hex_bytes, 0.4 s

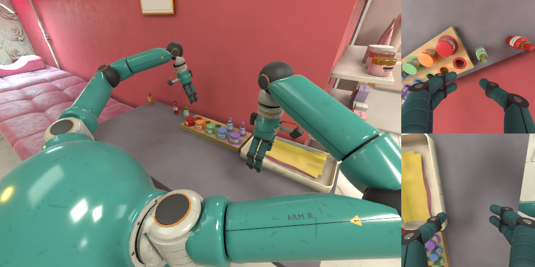R 174 360 417, 6 100 7, -61 9 -78, 79, tips 0 -49 146, 12 47 146, -12 47 147. L -56 368 881, 25 96 10, -38 0 93, 40, tips 0 29 145, 12 -28 146, -12 -28 147. Base. Camera 503, -1 55 83, 100 2 0

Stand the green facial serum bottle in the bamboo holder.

80080080080080080060180080080080080080080080080095298E94F800800800AE6800800800800800800800800800800800800
